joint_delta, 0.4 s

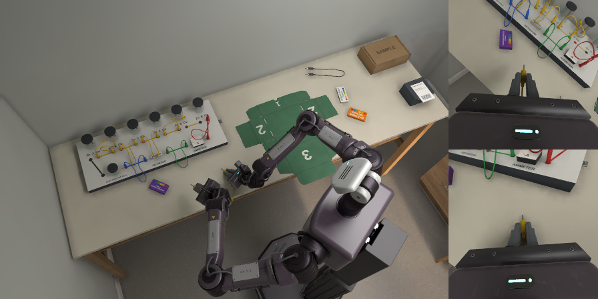R joints 74 18 -121 85 -20 -56 -43, 583 -42 875, 77 0 -64, 0 -100 0, 11. L joints 62 46 -84 101 -31 -50 -56, 613 140 983, 73 -4 -68, 12 -98 18, 11. Torso joints 836. Base. Camera 120 561 2612, 28 -36 -89, -78 -62 0

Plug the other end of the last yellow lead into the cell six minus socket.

R524553575579415481514495 L498498505500496498508489 B500500500
